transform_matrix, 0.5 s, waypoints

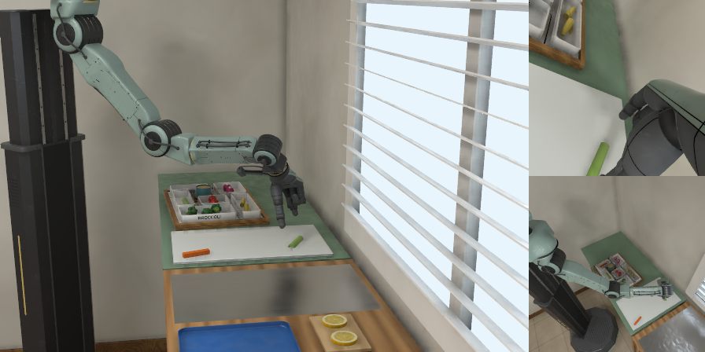R 677 249 88, 17 5 -98, -26 97 1, 71, tips 20 -5 148, 19 117 150, 8 52 89, -13 48 79. Base. Camera 1802 -1480 743, -56 79 -25, 82 57 0
matrix: -0.952 -0.255 0.168 0.677 -0.251 0.967 0.050 0.249 -0.175 0.006 -0.984 0.088; gripper: 0.071; thumb: 0.020 -0.005 0.148; index: 0.019 0.117 0.150; middle: 0.008 0.052 0.089; ring: -0.013 0.048 0.079
base: 0.000 0.000 0.000

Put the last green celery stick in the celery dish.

matrix: -0.955 -0.224 0.193 0.704 -0.220 0.975 0.042 0.245 -0.197 -0.003 -0.980 0.064
